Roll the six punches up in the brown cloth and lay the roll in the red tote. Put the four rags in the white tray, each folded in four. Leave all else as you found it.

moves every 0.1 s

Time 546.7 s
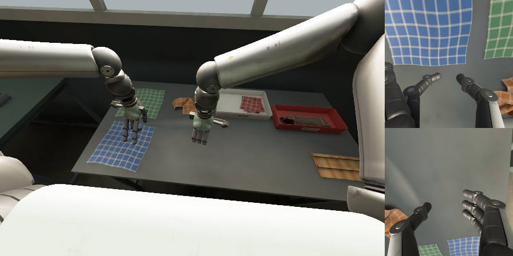C557 R513622326500600500470500405061t500455645i523535647m500534647r477534647e574511309 L441622340500600500530500595030t500524645i523398629m500477646r477398629e386521304 E505556

R495505483500507501500t500510500i500494500m500495500r500495500e495503502 L534505501501507500500
R495504484500506501500t500511500i500494500m500495500r500494500 L533505500501506499500
R496503487500505500500t500512500i500496500m500497500r500496500 L527503500500505500500
R497503489500504500500t500502500i500498500m500499500r500498500 L519503499500504500500
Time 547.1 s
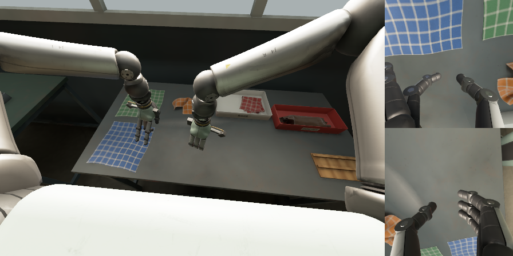C557 R510624320500600500461500408042t500466645i523526647m500525647r477526647e572512310 L454625341500600500539500592030t500524645i523398629m500477646r477398629e396521312 E505556

Rt500504499i500496499m500496499r500496499 L511501500
R500500497i500499500m500499500r500499500 L504500499
Rt500506500
hold
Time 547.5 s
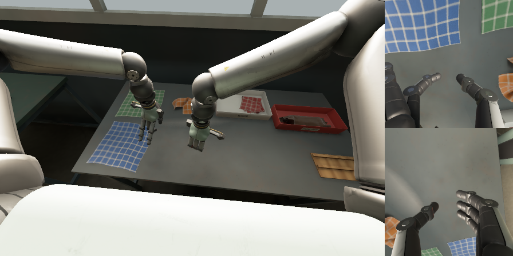C557 R509625318500600500459500409034t500471645i523523647m500523647r477523647e572513310 L458625341500600500541500591030t500524645i523398629m500477646r477398629e398522313 E505556

B500501501
Rt500503499i500498499m500498499r500498499 B501507505
Rt500502500i500500499m500499500r500500499 B502519512
Rt500501500i500500499m500500501r500501500 B503532519
